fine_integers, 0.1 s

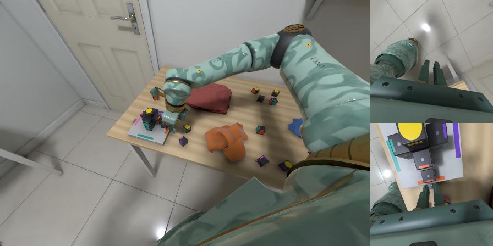R 494 -143 42, 13 12 -98, 68 -73 0, 12. L 373 311 182, -1 0 -100, 100 -8 -1, 12. Base. Head -30 52. Camera 202 -37 453, 53 -31 -79, -50 -87 0
49366,-14299,4186,-28485,-11276,-2602,1196,37296,31146,18238,-23034,-21254,85,1195,0,0,0,-5222,9092

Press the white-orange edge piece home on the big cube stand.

49556,-14148,4182,-28485,-11273,-2601,1196,37276,31121,18255,-23033,-21255,83,1195,6,-6,-1,-5216,9092
